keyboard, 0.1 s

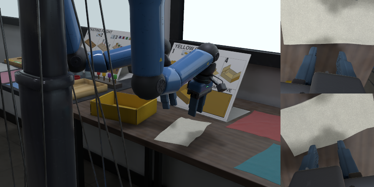R 207 455 1297, -12 98 15, 62 -4 78, 38. L 117 456 1370, 17 98 -9, -63 4 -78, 39. Base. Camera 553, 0 29 96, 100 -1 0

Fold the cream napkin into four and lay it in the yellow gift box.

R> d1 w3 q3 j1 L> d3 s5 k1 q3
